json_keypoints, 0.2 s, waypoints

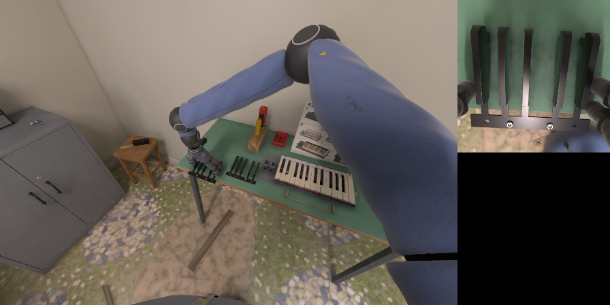R 696 247 29, 25 -7 -97, -23 -97 1, 129, tips 0 -77 177, 15 74 178, -15 74 178. Base. Camera 131 8 704, 71 14 -69, 19 -98 -1
{"arm": {"points": [666.2, 255.0, 145.2, 712.9, 319.4, 28.6, 679.2, 174.7, 29.9], "thumb": [0.0, -77.2, 177.2], "index": [15.2, 73.9, 178.4], "middle": [-15.2, 73.8, 178.2]}, "base": [0.0, 0.0, 0.000]}

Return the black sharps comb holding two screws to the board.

{"arm": {"points": [665.9, 254.3, 144.8, 710.8, 310.7, 28.2, 680.7, 181.5, 29.6], "thumb": [0.0, -62.2, 178.2], "index": [15.2, 62.9, 179.4], "middle": [-15.2, 61.8, 179.2]}}
